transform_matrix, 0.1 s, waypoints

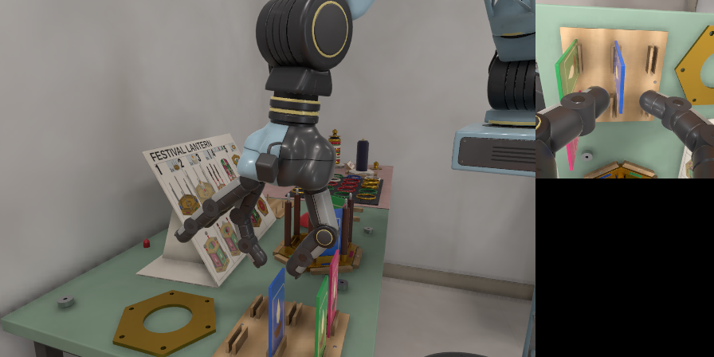R 319 667 159, 10 2 -99, 96 24 11, 27, tips 0 -26 176, 30 125 157, 0 24 178, -30 124 157. Camera 88 1027 357, 55 -81 -21, -82 -57 0
matrix: -0.243 0.965 0.103 0.319 0.970 0.242 0.024 0.667 -0.002 0.106 -0.994 0.159; gripper: 0.027; thumb: 0.000 -0.026 0.176; index: 0.030 0.125 0.157; middle: 0.000 0.024 0.178; ring: -0.030 0.124 0.157

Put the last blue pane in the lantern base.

matrix: -0.240 0.965 0.103 0.320 0.971 0.238 0.026 0.667 0.001 0.106 -0.994 0.159; middle: 0.000 0.024 0.177; ring: -0.030 0.125 0.158
